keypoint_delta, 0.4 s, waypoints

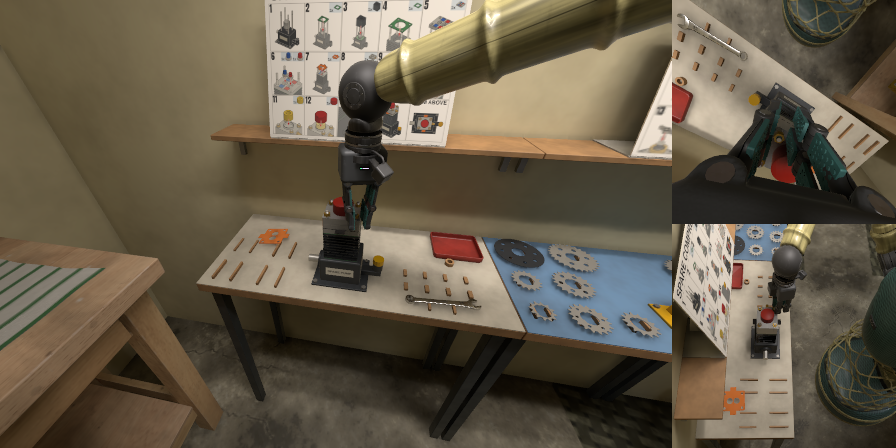R 45 289 445, -1 100 0, -99 -1 -11, 19. Camera 509, 0 57 82, 100 0 0

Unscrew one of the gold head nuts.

R494499500482500493520501507
